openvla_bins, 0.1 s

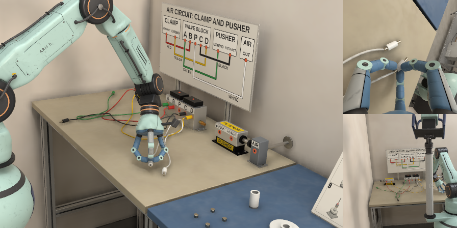R -66 150 1466, 2 96 -26, -81 -13 -57, 11, tips 0 -15 132, 9 5 131, -12 8 133. Base. Camera 671, 4 -94 -34

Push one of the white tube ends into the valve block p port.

128 126 127 128 128 128 0 128 129 127 127 127 128 129 127 127 128 128 128
